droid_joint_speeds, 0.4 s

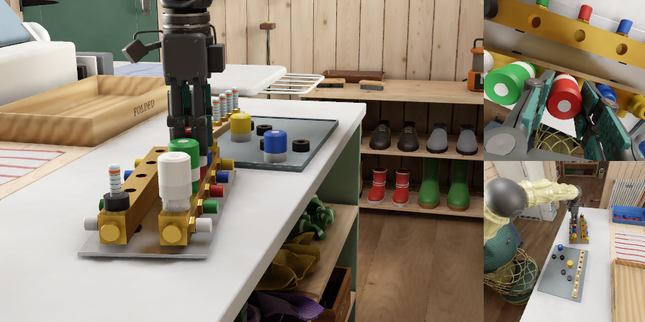R joints 129 -2 58 86 -44 -67 63, 689 231 107, -1 1 -100, 6 -100 -1, 37. Torso joints 502. Camera 471 1144 350, 15 -95 -28, -99 -15 -2

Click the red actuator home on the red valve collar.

[0.00, 0.00, 0.00, 0.00, -0.01, 0.01, 0.00, 0.58, 0.001]
